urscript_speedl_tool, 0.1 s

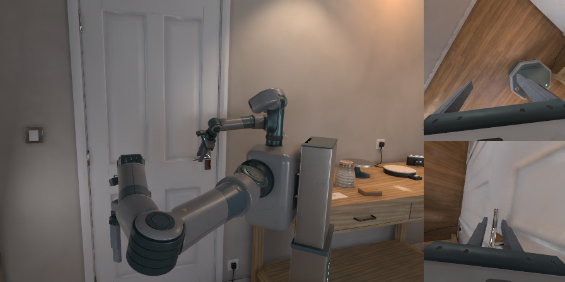R -67 439 1797, -35 83 43, -26 -53 81, 40. L -234 498 848, 0 100 0, 45 0 89, 128. Camera 1476, 0 18 98, 100 -2 0

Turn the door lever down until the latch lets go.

speedl(in_tool([0.004, -0.006, 0.086, 0.00, 0.00, 0.00]), a=5) # right
rq_move(176) # right
speedl(in_tool([0.000, 0.000, 0.000, 0.00, 0.00, 0.00]), a=5) # left
rq_move(0) # left
